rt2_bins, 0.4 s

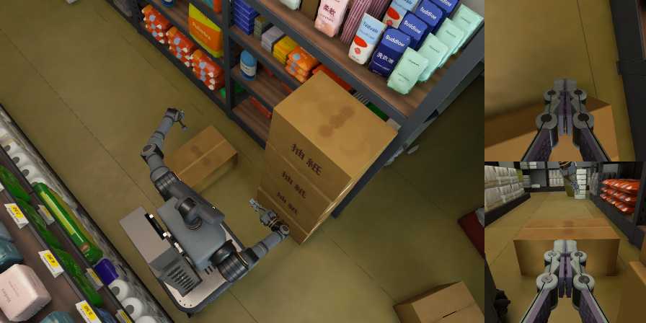R 410 40 317, -7 100 1, 100 7 -6, 0. L 427 729 311, 37 31 -88, 93 -15 33, 0. Camera -51 -390 2277, 27 31 -91, 77 -63 1

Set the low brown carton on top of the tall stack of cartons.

0 128 128 128 128 128 128 255 164 121 149 137 126 117 254
